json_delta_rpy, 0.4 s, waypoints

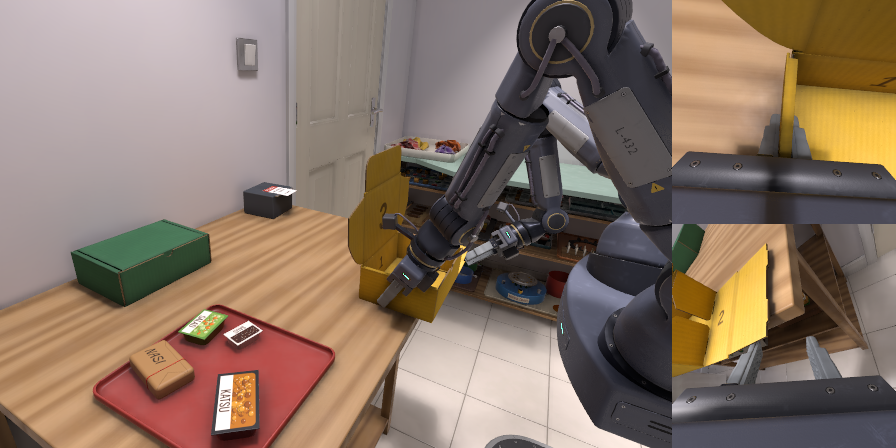R 383 -241 760, 73 39 -56, 0 -82 -57, 53. L 487 120 801, 48 -1 -88, -1 -100 0, 9. Base. Camera 282 750 1226, 43 -82 -38, -88 -48 4

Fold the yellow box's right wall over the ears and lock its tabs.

{"right": {"position": {"x": 3.3, "y": 29.3, "z": 69.7}, "rotation": {"roll": -0.3, "pitch": 0.2, "yaw": 0.1}, "grip": 0.49}, "left": {"position": {"x": 1.8, "y": -0.4, "z": -5.9}, "rotation": {"roll": 0.0, "pitch": -1.4, "yaw": 0.0}, "grip": 0.00}, "base": {"forward": 0.1, "left": 0.5, "turn_left": 0.0}}
